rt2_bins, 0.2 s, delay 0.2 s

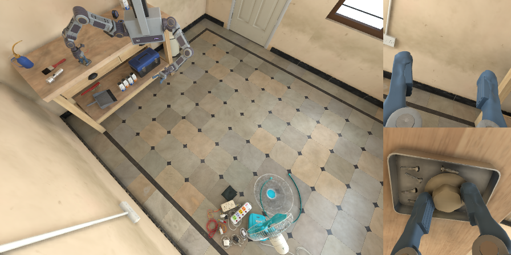R 127 -609 901, 0 0 -100, 21 98 0, 30. L 388 19 824, 71 -69 15, -70 -71 9, 72. Base. Camera 1391 167 1884, -41 7 -91, 17 99 0

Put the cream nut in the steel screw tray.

0 128 128 130 128 128 128 92 128 128 128 128 128 128 1 128 128 128
